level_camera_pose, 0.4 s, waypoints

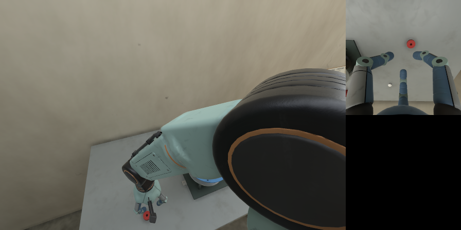R -88 595 215, 1 100 1, -99 0 17, 49, tips 0 -32 146, 29 16 147, -28 16 147. Base. Camera 721, 0 61 79, 100 0 0
R478649304501600501401500517049t500500500i500500500m500500500 B500500500

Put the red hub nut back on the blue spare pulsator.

R472669300499600501401499517049t500501500
